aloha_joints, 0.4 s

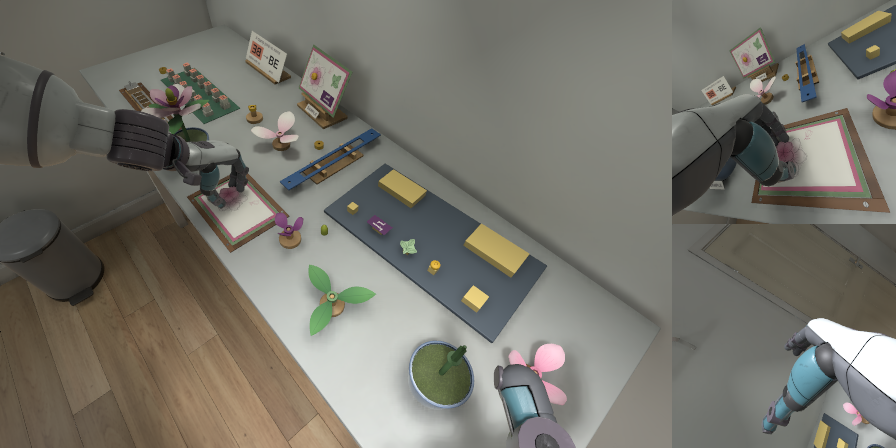R joints 66 24 -47 131 -18 -75 143, 706 39 1285, 70 71 7, 71 -71 2, 119, tips 21 -14 152, 30 130 154, 6 130 155. L joints 14 95 -21 103 47 -41 74, 588 692 882, 1 1 -100, -83 -56 -1, 38, tips 22 -28 153, 30 -86 155, 6 -86 154. Torso joints 487. Camera 557 100 1473, 28 54 -79, 89 -45 1
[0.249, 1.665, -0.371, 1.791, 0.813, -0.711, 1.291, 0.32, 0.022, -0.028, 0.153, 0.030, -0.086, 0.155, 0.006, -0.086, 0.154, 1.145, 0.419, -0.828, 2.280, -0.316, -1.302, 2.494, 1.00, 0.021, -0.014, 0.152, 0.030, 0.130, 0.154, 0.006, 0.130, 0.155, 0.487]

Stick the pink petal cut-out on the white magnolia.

[0.248, 1.654, -0.369, 1.787, 0.802, -0.714, 1.290, 0.29, 0.022, -0.029, 0.153, 0.030, -0.085, 0.155, 0.006, -0.084, 0.154, 1.145, 0.419, -0.828, 2.280, -0.316, -1.302, 2.495, 1.00, 0.021, -0.014, 0.152, 0.030, 0.130, 0.154, 0.006, 0.130, 0.155, 0.487]
